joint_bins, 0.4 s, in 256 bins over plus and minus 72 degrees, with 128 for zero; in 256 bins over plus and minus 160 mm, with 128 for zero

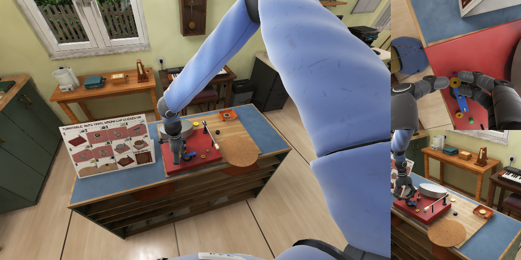R joints 110 3 -139 111 -42 3 -162, 646 19 952, 3 -4 -100, 99 -14 4, 16, tips 0 -25 159, 15 13 160, -15 14 160. Torso joints 865. Base. Head -7 46. Camera 139 -13 1682, 69 -8 -72, -12 -99 0

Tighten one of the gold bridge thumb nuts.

124 132 134 128 121 126 195 0 128 134 126 128 125 126 128 125 126 127 128 128 128 128 128
